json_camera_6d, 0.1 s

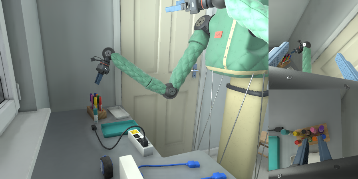R -253 -50 1213, -38 92 3, -49 -23 84, 22. L 182 -384 820, -80 -9 59, 54 -54 65, 110. Camera 503, 0 -96 -26
{"right": {"position": [-0.253, -0.050, 1.213], "rotation": [-0.782, -0.304, -0.544, -0.493, -0.230, 0.839], "gripper": 0.022}, "left": {"position": [0.182, -0.384, 0.820], "rotation": [-0.260, -0.835, -0.485, 0.536, -0.543, 0.647], "gripper": 0.110}}

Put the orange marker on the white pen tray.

{"right": {"position": [-0.253, -0.041, 1.214], "rotation": [-0.782, -0.304, -0.543, -0.493, -0.230, 0.839], "gripper": 0.022}, "left": {"position": [0.182, -0.385, 0.821], "rotation": [-0.259, -0.836, -0.484, 0.536, -0.541, 0.648], "gripper": 0.110}}
